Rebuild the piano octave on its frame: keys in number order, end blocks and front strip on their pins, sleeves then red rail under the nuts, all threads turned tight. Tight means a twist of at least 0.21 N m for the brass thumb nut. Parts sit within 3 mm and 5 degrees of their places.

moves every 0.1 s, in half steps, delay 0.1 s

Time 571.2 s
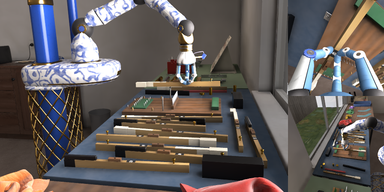C513 R547568593500600505476505403006t500485645i506507642m495507642e497462637

hold
R499508503500500500500
R497518503
R499520503503500501500
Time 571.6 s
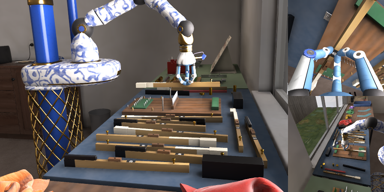C513 R547569593500600505476505403006t500485645i506507642m495507642e497462638

R500516500
R499514498
R500514500
R500516500
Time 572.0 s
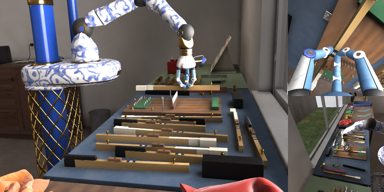C513 R547573594500600506476506403006t500485645i506507642m495507642e498464636

R500516500
R500516500
R500518500
R500518500e506514504
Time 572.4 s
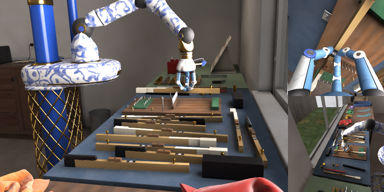C513 R547576594500600506476506403006t500485645i506507642m495507642e499467636

R500516500
hold
hold
hold
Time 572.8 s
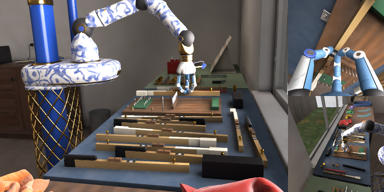C513 R547579594500600506476506403006t500485645i506507642m495507642e500469636

R498504501
R500508500500502500500
R499510498
R500508500
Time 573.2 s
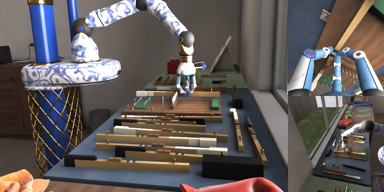C513 R547580594500600506476506403006t500485645i506507642m495507642e500469636

R500504500
hold
hold
Rt500519490i484488488m516487488
R498496501t500507497i494496496m506495496
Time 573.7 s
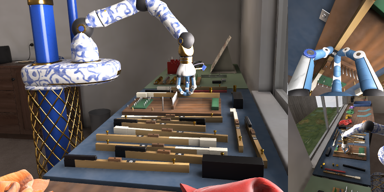C513 R547581594500600506475506403006t500485645i506507642m495507642e500470636

R498494501t500499500i501500500m499500500
Rt500499500i501501500m499501500
Rt500499500i501501500m498501500
R500498500t500499500i502501500
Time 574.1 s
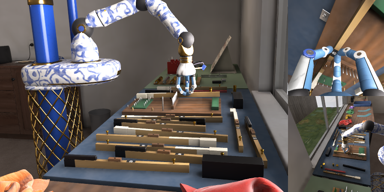C513 R547581594500600506475506403010t500482646i507508642m493508642e500470636

Rt500495500i506502501m494503501
Rt500493500i510503503m489503503
Ri510503503m488503503
Rt500497501i508502503m491502503
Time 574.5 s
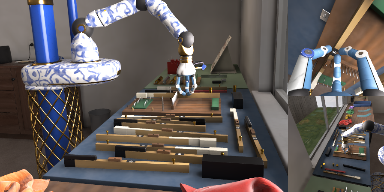C513 R547581594500600506475506403019t500478646i512510643m488511643e500470636

R500496500i505501502
R498476496500496500500i503501501m497500501
R496458491499490498500i502500500
R489456474499472498500
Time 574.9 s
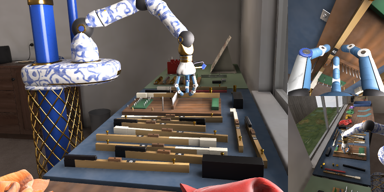C513 R547579593500600506476506403032t500475647i520512646m480512646e500468636

R482464456499452498500i501500500
R475480439499436498500
R470492428497426497500
R470498424497420497500
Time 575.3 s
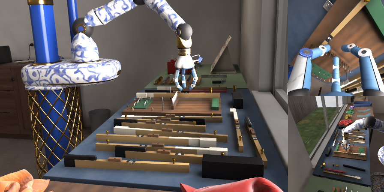C513 R543571585500600506507506400033t500475647i521512646m479512646e497462630

R469500424499418498500e488500440
R469500424499418498500
R469500424499418498500
R470500424497418497500
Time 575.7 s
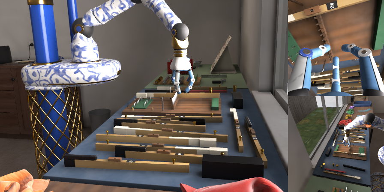C513 R537571569500600505562504421033t500475647i521512646m479512646e494462617

R470500424497420497500
R469498426497420499500
R469500424499418498500
R469500424499418498500
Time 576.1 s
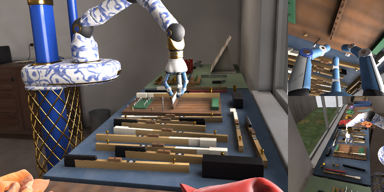C513 R531571553500600503595501469033t500475647i521512646m479512646e489462603

R469500424497418499500
R469500426497418499500e475518450
R471500425497418499500
R471500425498420501500
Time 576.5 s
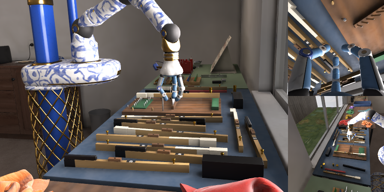C513 R525571537500600502596499528033t500475647i521512646m479512646e483465591

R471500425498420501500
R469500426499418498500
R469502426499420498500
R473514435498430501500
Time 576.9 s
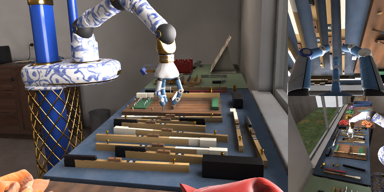C513 R518571521500600501564499577033t500475647i521512646m479512646e476472579

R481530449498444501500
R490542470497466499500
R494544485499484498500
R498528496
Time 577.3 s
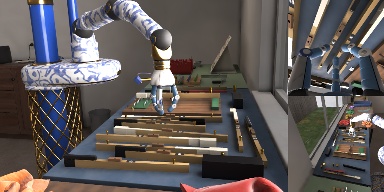C513 R514577510500600500529500596033t500475647i521512646m479512646e472482572

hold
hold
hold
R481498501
